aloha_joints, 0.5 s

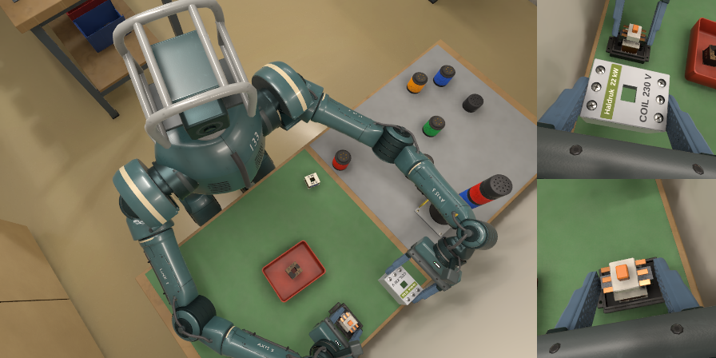R joints 68 18 -51 61 -87 79 -57, 595 -21 50, 2 71 -70, 100 -2 1, 58. L joints 77 28 -48 58 -78 92 -62, 599 135 142, 0 -72 -70, -100 0 -1, 76. Torso joints 261. Base. Camera 409 -117 1006, -25 19 -95, 64 77 -2
[1.344, 0.490, -0.845, 1.008, -1.359, 1.607, -1.075, 0.69, 1.182, 0.307, -0.897, 1.063, -1.521, 1.371, -0.989, 0.52, 0.261, 0.000, 0.000, 0.000]

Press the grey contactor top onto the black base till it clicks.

[1.344, 0.465, -0.853, 1.030, -1.367, 1.583, -1.039, 0.60, 1.197, 0.338, -0.884, 1.086, -1.505, 1.399, -0.980, 0.60, 0.261, 0.000, 0.000, 0.000]
